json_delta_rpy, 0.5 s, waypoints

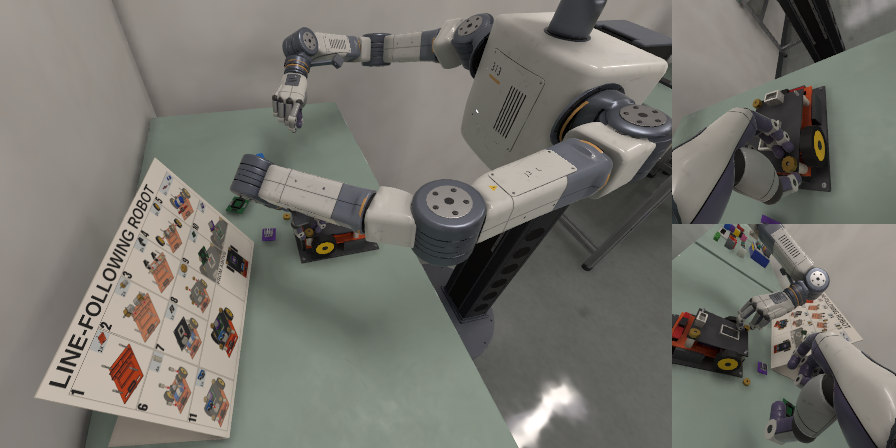R 538 -200 188, 12 31 -94, 35 87 34, 27, tips 17 18 106, 16 76 107, 6 44 74, -10 40 66, -22 39 59. L 555 48 85, 0 0 -100, 88 47 0, 26, tips 15 -26 125, 23 -67 125, 7 -68 125, -10 -41 61, -21 -39 57. Base. Camera 646 549 657, -20 -65 -73, -97 25 4

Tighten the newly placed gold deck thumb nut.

{"right": {"position": {"x": 0.2, "y": -0.5, "z": -0.6}, "grip": 0.27, "thumb": {"thumb_x": 0.1, "thumb_y": -0.1, "thumb_z": -0.1}, "index": {"index_x": -0.2, "index_y": -0.9, "index_z": 0.8}, "middle": {"middle_x": 0.0, "middle_y": 0.0, "middle_z": 0.1}, "ring": {"ring_x": -0.1, "ring_y": -0.1, "ring_z": -0.4}, "little": {"little_x": 0.5, "little_y": 0.1, "little_z": 0.1}}, "left": {"position": {"x": 0.8, "y": -0.7, "z": -0.6}, "rotation": {"roll": 0.1, "pitch": -0.1, "yaw": 45.0}, "thumb": {"thumb_x": 0.0, "thumb_y": -0.7, "thumb_z": 0.0}, "index": {"index_x": 0.1, "index_y": -0.6, "index_z": 0.0}, "middle": {"middle_x": 0.0, "middle_y": 0.2, "middle_z": 0.1}, "ring": {"ring_x": 0.0, "ring_y": 0.1, "ring_z": 4.1}, "little": {"little_x": 0.0, "little_y": 0.0, "little_z": 2.6}}, "base": {"forward": 0.0, "left": 0.3, "turn_left": 0.1}}
